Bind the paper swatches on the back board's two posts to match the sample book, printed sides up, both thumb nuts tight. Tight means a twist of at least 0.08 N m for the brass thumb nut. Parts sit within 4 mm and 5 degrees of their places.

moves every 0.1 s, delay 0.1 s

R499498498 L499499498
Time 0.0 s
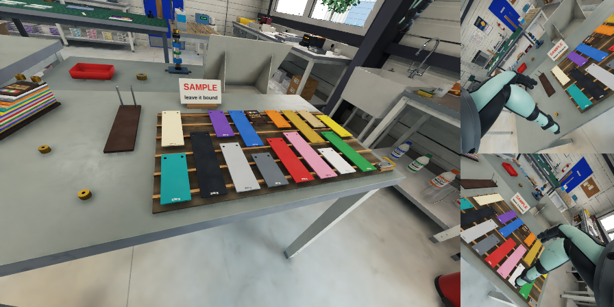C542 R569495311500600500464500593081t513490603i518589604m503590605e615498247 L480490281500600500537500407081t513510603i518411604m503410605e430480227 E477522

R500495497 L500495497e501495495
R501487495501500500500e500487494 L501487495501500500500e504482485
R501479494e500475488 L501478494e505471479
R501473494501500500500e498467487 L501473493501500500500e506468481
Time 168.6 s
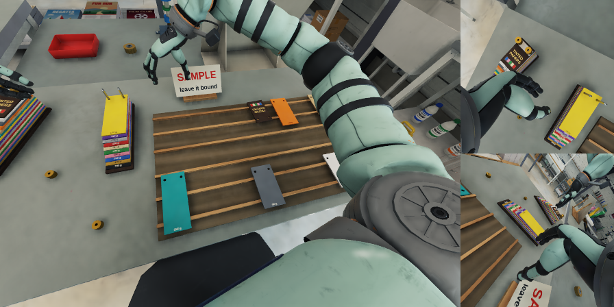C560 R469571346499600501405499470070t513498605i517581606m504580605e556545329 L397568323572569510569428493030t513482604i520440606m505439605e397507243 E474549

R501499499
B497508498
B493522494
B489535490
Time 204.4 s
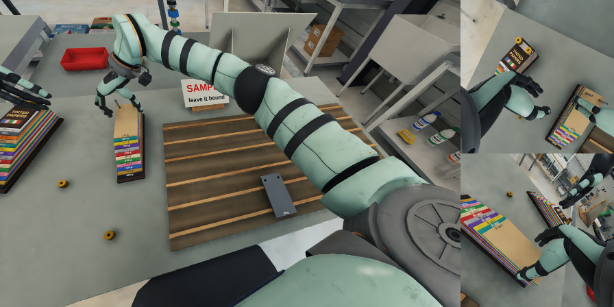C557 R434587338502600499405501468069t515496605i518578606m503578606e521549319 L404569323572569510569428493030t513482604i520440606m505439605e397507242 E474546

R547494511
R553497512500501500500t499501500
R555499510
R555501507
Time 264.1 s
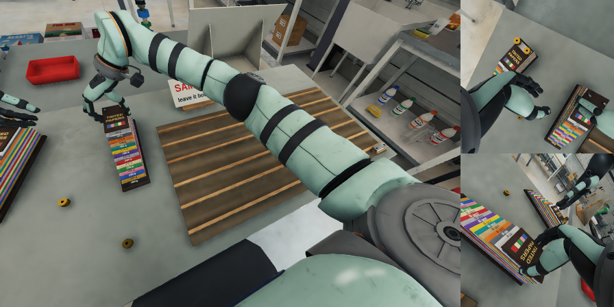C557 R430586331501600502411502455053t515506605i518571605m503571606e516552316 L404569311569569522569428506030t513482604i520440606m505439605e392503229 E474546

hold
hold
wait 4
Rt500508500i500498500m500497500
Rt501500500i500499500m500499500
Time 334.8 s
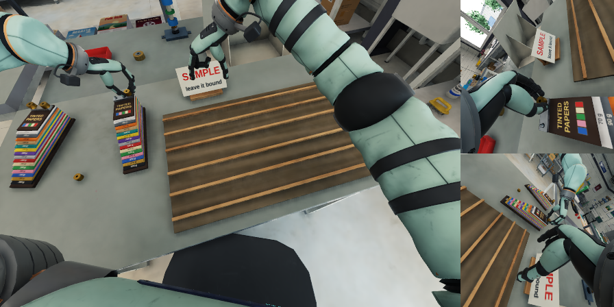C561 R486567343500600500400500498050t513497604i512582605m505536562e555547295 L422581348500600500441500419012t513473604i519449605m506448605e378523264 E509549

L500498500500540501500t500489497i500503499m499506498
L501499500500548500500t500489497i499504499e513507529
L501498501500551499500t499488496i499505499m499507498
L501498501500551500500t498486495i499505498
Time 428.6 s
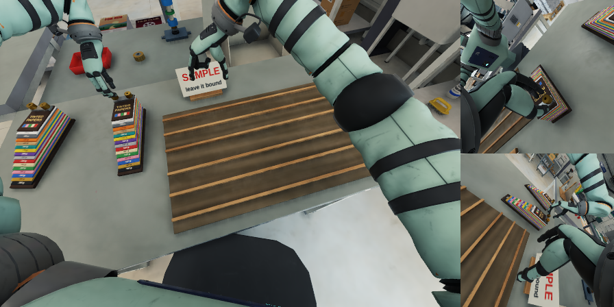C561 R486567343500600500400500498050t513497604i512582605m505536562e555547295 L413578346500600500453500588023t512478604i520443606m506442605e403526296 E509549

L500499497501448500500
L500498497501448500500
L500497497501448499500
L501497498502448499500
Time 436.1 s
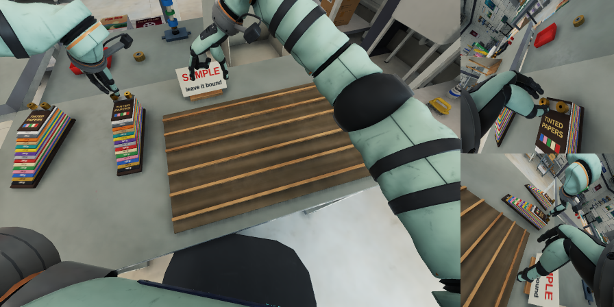C561 R486567343500600500400500498050t513497604i512582605m505536562e554547295 L413579346501600500596499473022t513478604i520443605m505443605e394512283 E509549

L501498498499448501500
L501498499499448500500
L501499499500447500500
L501499499500448501500
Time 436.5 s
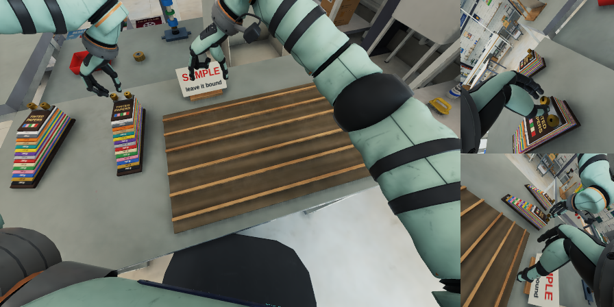C561 R486567343500600500400500498050t513497604i512582605m505536562e554547295 L413578346501600500591499542022t513478604i520443605m505443605e403513292 E509549

L500498499500448501500
L500498499500448500500
L500499499500449500500
L500499498500449500500
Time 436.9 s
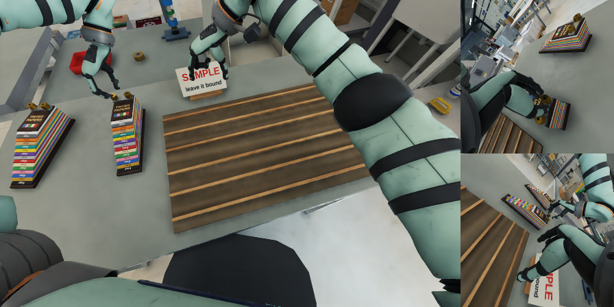C561 R486567343500600500400500498050t513497604i512582605m505536562e554547295 L413578346501600500531500595022t513478604i520443605m505443605e409519298 E509549

L500499498500448500500
L500499497500448500500
L500499497501448500500
L500499497501448500500
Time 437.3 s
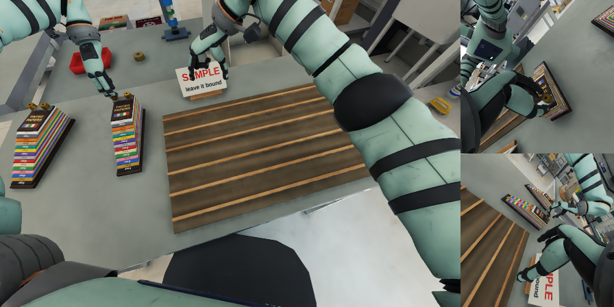C561 R486567343500600500400500498050t513497604i512582605m505536562e555547295 L413579346500600500444500583022t513478604i520443605m505443605e399529294 E509549

L500498497501448500500
L501497497501448500500
L501497497501448499500
L501497498502447499500
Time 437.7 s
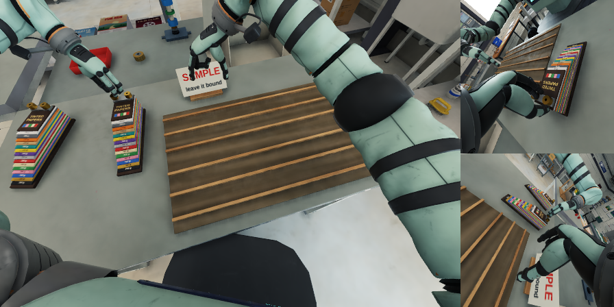C561 R486567343500600500400500498050t513497604i512582605m505536562e555547295 L413579346499600499402499517022t513478604i520443605m505443605e384532278 E509549

L502497498502447500500
L502497498502448500500
L502497498502448500500
L503497498502452499500
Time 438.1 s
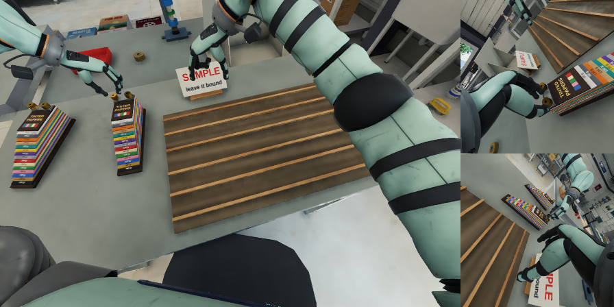C561 R486567343500600500400500498050t513497604i512582605m505536562e555547295 L412579346499600498420498440022t513478604i520443605m505443605e376526262 E509549

L503497498503471499500
L503497499502490499500
hold
hold
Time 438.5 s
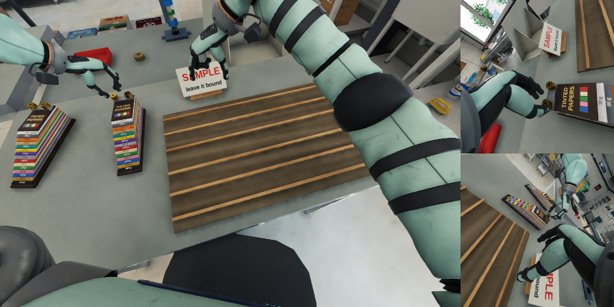C561 R486567344500600500400500498050t513497604i512582605m505536562e555547295 L413578346500600500448500415022t513478604i520443605m505443605e375524259 E509549

L501502497t500497500i500502500m500502500
L500505495t500495500i500505500m500504500
L500506496t500495500
L501505498500500501500t500496500i500504500m500504500
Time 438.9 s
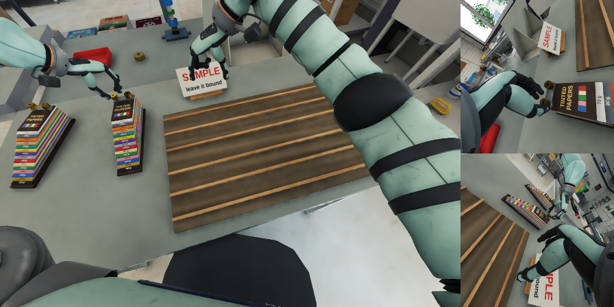C561 R486567343500600500400500498050t513497604i512582605m505536562e555547295 L413580345500600500447500415016t513475605i520446605m505446605e375524258 E509549

L501503499t500493498i499502499m500502499
Lt501493498
Lt500490497i499504499m500504499
L501499500500504500500t500490497m500505499
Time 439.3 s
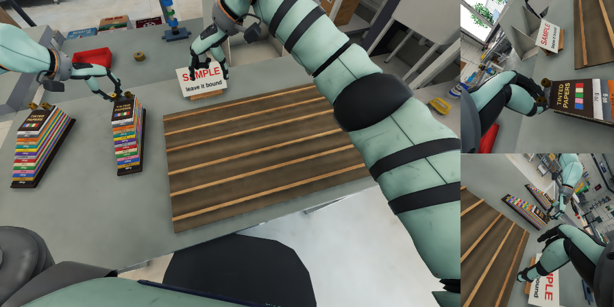C561 R486567344500600500400500498050t513497604i512582605m505536562e555547295 L413582345500600500447500415012t513473604i519449604m505448604e375524258 E509549

L501499500500522500500t500489497i500505499
L500499500500540500500t500488496m500505498
L500499501500549500500t500487496m500506498
L501499501500551500500t499486495i499504498
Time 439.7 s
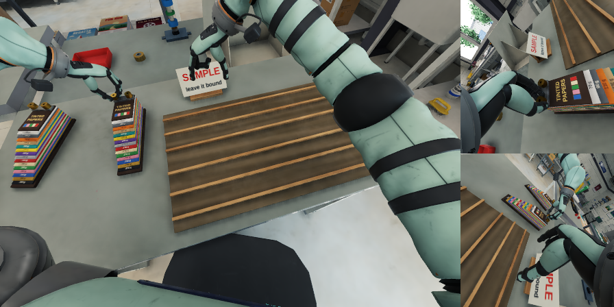C561 R486567344500600500400500498050t513497604i512582605m505536562e555547295 L412582345499600500417499444009t515472604i520451605m505449605e377529266 E509549

L502499501500551500500t498486495i499505498m500507497e518516541
L502499501500550500500t498485495
L502498501500550500500t498484494i499506498m499508496
L503498500500551500500
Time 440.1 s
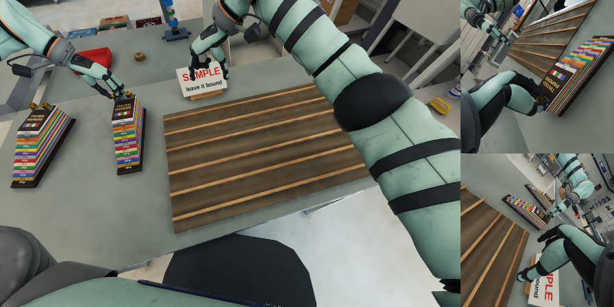C561 R486567344500600500400500498050t513497604i512582605m505536562e555547295 L412582346500600501400500508009t515471604i520451604m506449605e383533278 E509549

L503499500499551501500t498485494i499505498
L503498500499551501500t498486495i499504499
L504498500500550501500
L504498499500550501500m501508497
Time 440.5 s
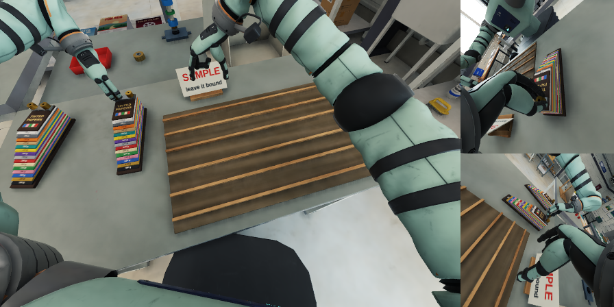C561 R486567343500600500400500498050t513497604i512582605m505536562e555547295 L412582346501600500442500581008t514471604i520452604m504448604e400530295 E509549

L503498499500551501500
L503498498500550501500
L502498498500550500500t497488496i499503499m500506498
L502498498500551500500t497489496i499502499
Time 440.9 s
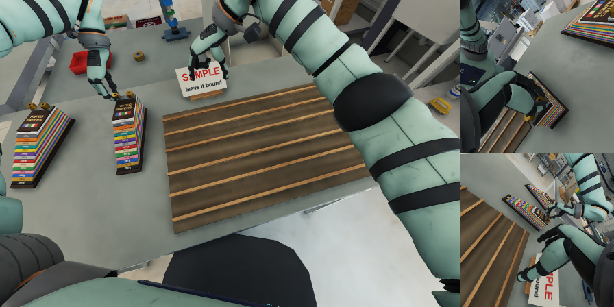C561 R486567343500600500400500498050t513497604i512582605m505536562e555547295 L413582346500600501505499600008t514471604i520452604m505448605e407524298 E509549

L502498497500551501500t497490497m500505498
L501498497500550501500t498491497m500506498
L501498498500551500500i500501499
L501498497500551500500i500501500
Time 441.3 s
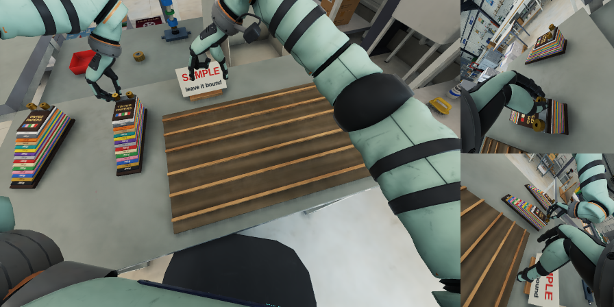C561 R486567343500600500400500498050t513497604i512582605m505536562e554547295 L413582346500600500580500561009t513472604i519452604m505448605e404516293 E509549

L501498497500550500500
L501498498500550500500t498489496i499502499m500506497
L501498498500550500500
L500498498500550500500t498490497
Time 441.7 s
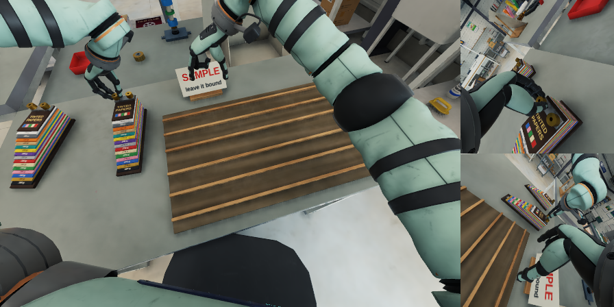C561 R486567343500600500400500498050t513497604i512582605m505536562e554547295 L413582346500600500599500488009t513472604i519452604m505448605e394513284 E509549

L500498498500551500500t499489496m500507497
L500498498500551500500t500485495i500504499m499509496
L500498498500550500500t500484494
L500498498500547499500t500483494i499505499m499510496
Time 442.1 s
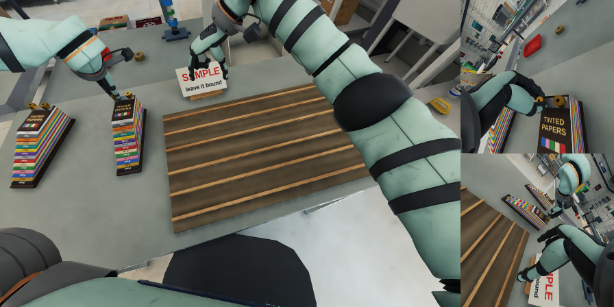C561 R486567343500600500400500498050t513497604i512582605m505536562e554547295 L413582346499600499570500428009t513471604i519452604m505448605e385515273 E509549

L500497499501529499500t500484494i499504499
L500497499501510500500t500486495i499503499m500509496
Lt499487496i500502499m501508497
Lt499489496m501507497
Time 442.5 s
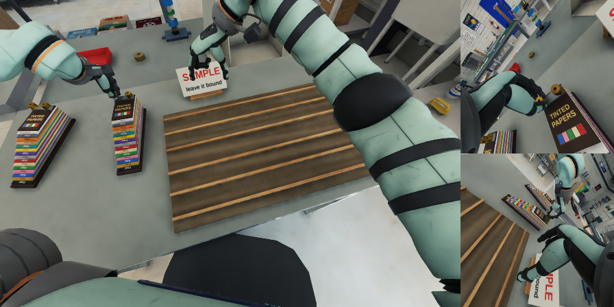C561 R486567344500600500400500498050t513497604i512582605m505536562e555547295 L413582346499600500531500405008t513471604i519453604m504448605e379518264 E509549

Lt499492497i500501499m500505498
L500498499t500497499i499500500m499502499
Lt501500500m499500500
Lt500501500i500499500m500499500
Lt500501500i500498500m500498500
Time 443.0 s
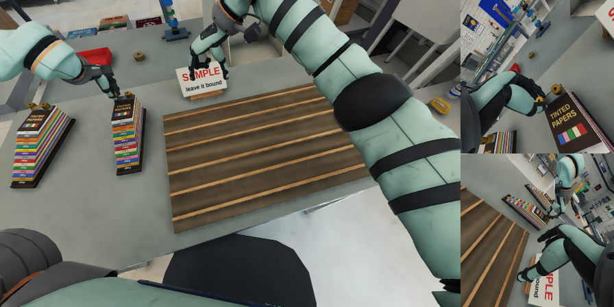C561 R486567344500600500400500498050t513497604i512582605m505536562e555547295 L413582346499600500531500405011t513473604i519452604m504447605e379518264 E509549

Lt500502500i500497500m500497500
Lt500503500i500496501m500496500
Lt500503500i500496501m500498500
Lt500503500i500497500
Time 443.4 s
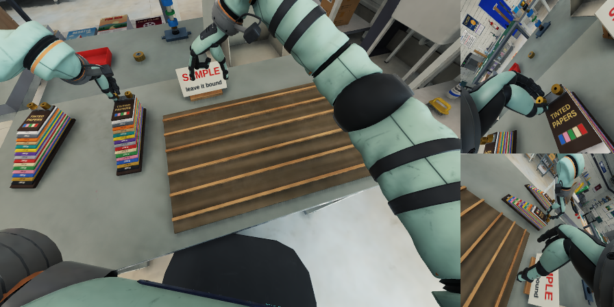C561 R486567343500600500400500498050t513497604i512582605m505536562e555547295 L413582346499600500531500405017t513475604i519448605m504444605e379518264 E509549

Li500497500
Lm501500500
Lt500501500i501498500
L501497499500499500500
L501494499500493500500i500499500
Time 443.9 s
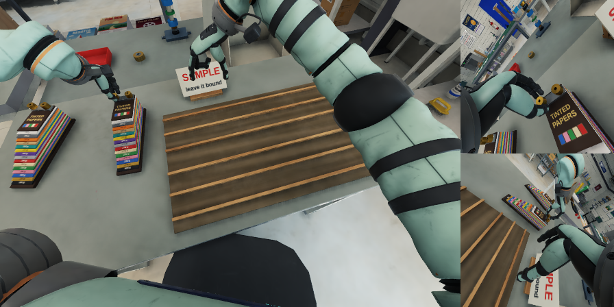C561 R486567343500600500400500498050t513497604i512582605m505536562e555547295 L413582346499600500531500405021t513478604i520444605m505443605e379518264 E509549

L501490499500485500500
L502491499500469500500
L502493499500455500500e524487534
L502495500500449500500
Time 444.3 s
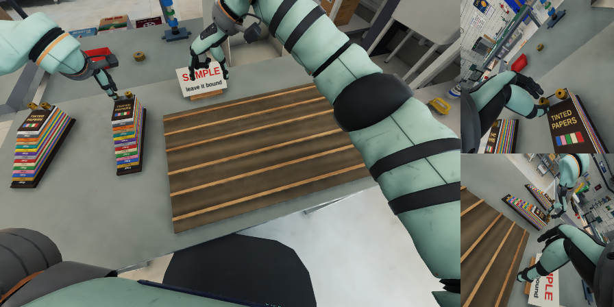C561 R486567344500600500400500498050t513497604i512582605m505536562e555547295 L413580346500600499556499417022t513478604i520444605m505443605e382517268 E509549

L501496500500447501500
L501498499500446501500
L501499499500447501500
L501499499499447501500
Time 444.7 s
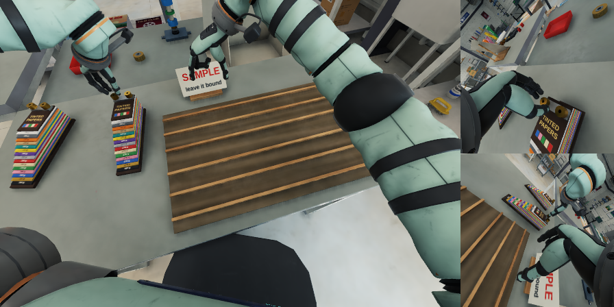C561 R486567343500600500400500498050t513497604i512582605m505536562e554547295 L413579346501600500598499482022t513478604i520444605m505443605e394512283 E509549

L501498499499447501500
L501498499500448501500
L501499499500448500500
L501498499500448500500
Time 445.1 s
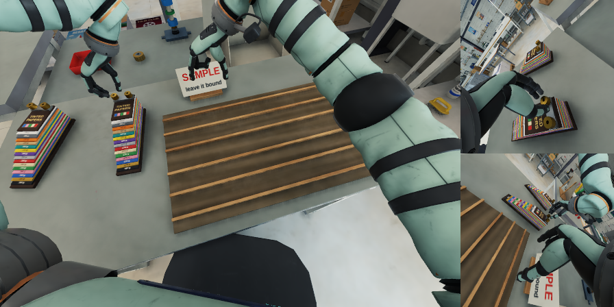C561 R486567343500600500400500498050t513497604i512582605m505536562e554547295 L413579346500600500574500568022t513478604i520444605m505443605e407516296 E509549

L500498499500449500500
L500499499500448500500
L500499498500448500500
L500499497500449500500
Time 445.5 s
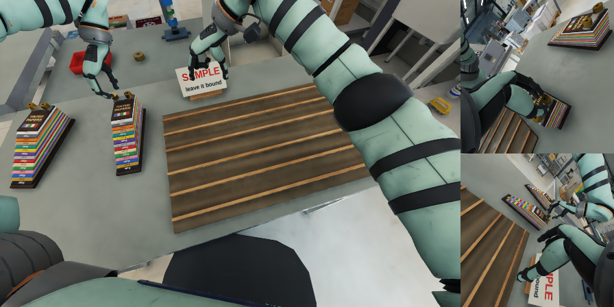C561 R486567343500600500400500498050t513497604i512582605m505536562e554547295 L413579347501600500511500599022t513478604i520444605m505443605e409521299 E509549

L500499497500449500500
L500499497500448500500
L500499497501448500500
L500498497501448500500
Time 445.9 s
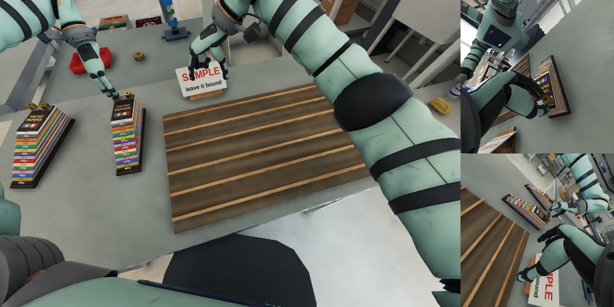C561 R486567343500600500400500498050t513497604i512582605m505536562e555547295 L413579346500600499436500577022t513478604i520444605m505443605e399530294 E509549

L500497497501447500500
L501497498502447500500
L502497498502447499500
L502497498502447499500
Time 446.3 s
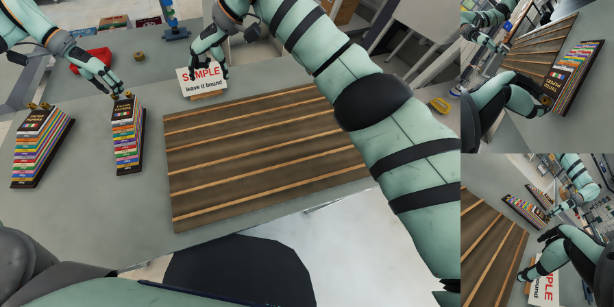C561 R486567343500600500400500498050t513497604i512582605m505536562e555547295 L413579346499600499400499507022t513478604i520444605m505443605e383533278 E509549

L502497498502448500500
L502497498502448500500
L502497498502451499500
L503497498502471499500
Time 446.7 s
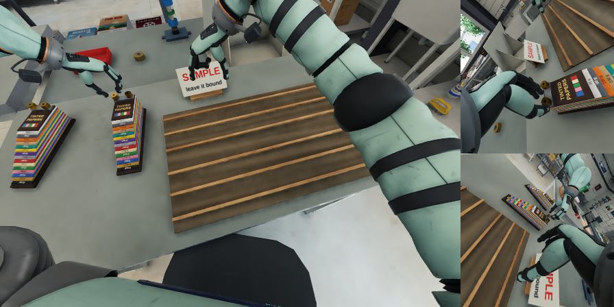C561 R486567343500600500400500498050t513497604i512582605m505536562e555547295 L413579346499600498427498432022t513478604i520444605m505443605e376526262 E509549

L503497499502491500500
L502498499501499500500
hold
hold
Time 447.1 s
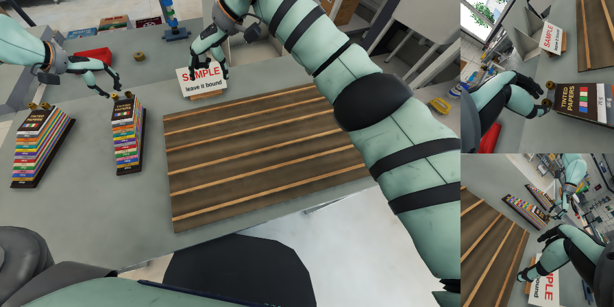C561 R486567344500600500400500498050t513497604i512582605m505536562e555547295 L413579346500600500448500415022t513478604i520444605m505443605e375524258 E509549

L501501497t500497500i500501500m500502500
L500505497t500495500i500503500m500505500
L500506498
L501505499t500496500i500503500m500504500
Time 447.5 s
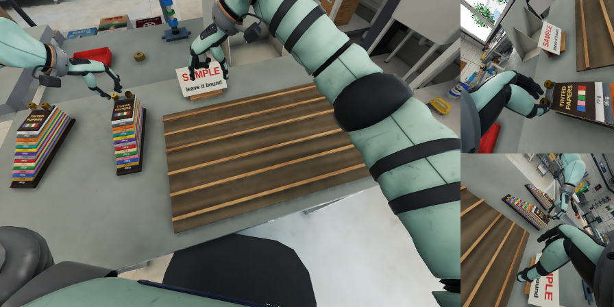C561 R486567344500600500400500498050t513497604i512582605m505536562e555547295 L413581345500600500448500415016t513475604i520445605m505446605e375524258 E509549

Lt500501500i500503500
Lt500492498i500502500m500503499
L501499498t502478491i499508497m499509495
L501499498500503500500t503475490i499509497m499511495
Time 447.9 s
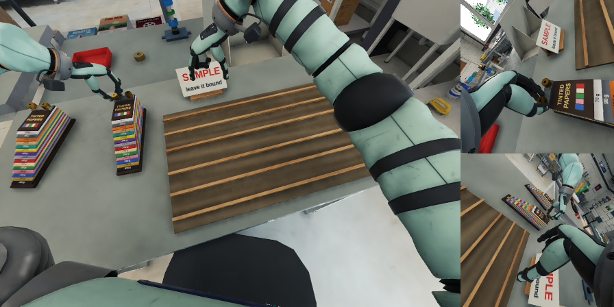C561 R486567344500600500400500498050t513497604i512582605m505536562e555547295 L413582345500600500447500415011t513473604i520449604m505449605e375524258 E509549

L501499499500521501500t502478491i499507497
L501499500500541501500t501478491i499507498m500512495
L500499501500550500500t500478490i499507497m500513494
L501499501500551500500t499477489i498508497m500514493
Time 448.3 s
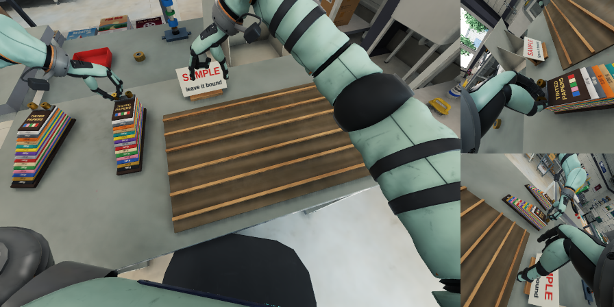C561 R486567344500600500400500498050t513497604i512582605m505536562e555547295 L413582346499600500412499452008t516470604i520451604m505449605e377529266 E509549

L501499501500551500500t498480491i498507497m499513494
L501499501500551500500t497482493i499505499m499511496
L502499501499551500500t497484494i499504499m500510496
L503499500499551501500t496486495m501511496
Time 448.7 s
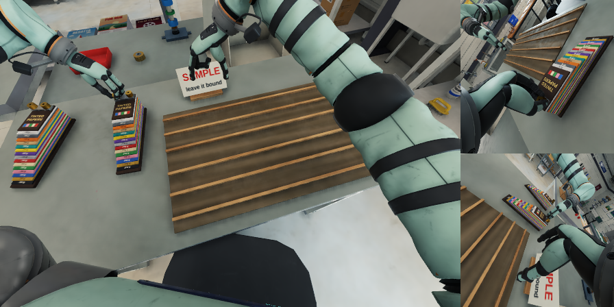C561 R486567344500600500400500498050t513497604i512582605m505536562e555547295 L412582346501600500404501528007t516470604i520451604m504449605e386536283 E509549

L503499500500551501500t496489496i499503499m501508497
L503499500500551501500t496490496i500501499m500507497
L504499500500551501500t496492497i500499500m500506497
L504499500500551501500t496492498
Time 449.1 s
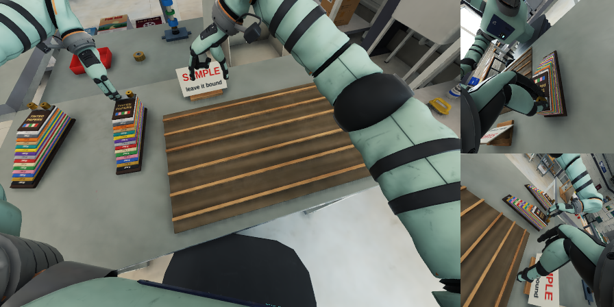C561 R486567343500600500400500498050t513497604i512582605m505536562e555547295 L413582346501600500443500582009t514471604i519451604m505449605e397533294 E509549

L503498499500550501500t496488496i500501500m500508497
L502498498500551501500t497484494i499504499m499510496
L502499498500551501500
L502498498500547501500
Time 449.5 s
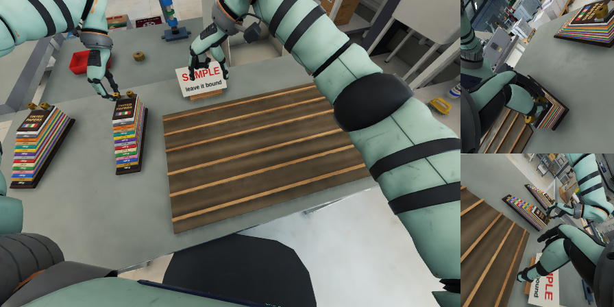C561 R486567343500600500400500498050t513497604i512582605m505536562e555547295 L413582346501600500517500599009t513471604i519451604m505449605e407525299 E509549

L502498497500530501500t498486495i500502499
Lt497486495
Lt497487495
hold
